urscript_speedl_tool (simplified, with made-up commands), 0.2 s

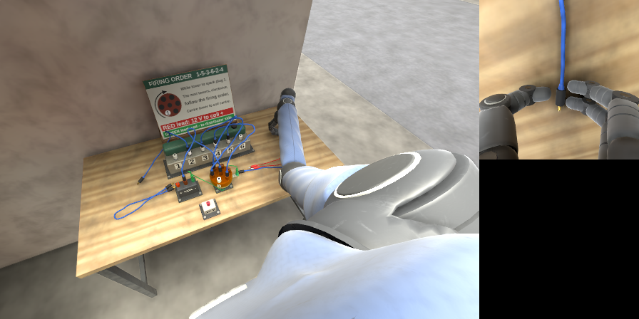R 249 898 960, 0 100 -1, -100 0 6, 25, tips 0 -24 158, 15 23 160, -15 23 159. Base. Head -38 50. Camera 899, 0 77 64, 100 0 0

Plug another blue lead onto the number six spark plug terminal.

speedl(in_tool([0.004, 0.000, -0.004, 0.00, 0.00, 0.00]), a=5)
rq_move(227)
set_thumb([0.000, 0.000, 0.000])
set_index([0.000, 0.000, 0.000])
set_middle([0.000, 0.000, 0.000])
set_base([0.000, 0.000, 0.00])
set_head([0.00, 0.00])
